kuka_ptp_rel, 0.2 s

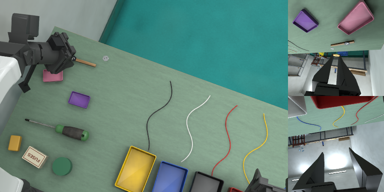R joints -2 -45 157 0 85 -4, 352 -300 123, 93 5 -38, -6 100 -3, 75. L joints -13 13 106 35 58 -44, 463 329 70, 48 -43 -76, 63 78 -4, 17. Camera 236 1 975, 23 9 -97, 36 -93 0

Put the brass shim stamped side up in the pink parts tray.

L: PTP_REL {A1 -1.47, A2 -7.64, A3 8.76, A4 -7.48, A5 6.59, A6 13.87}
L: GRIP(15.6)
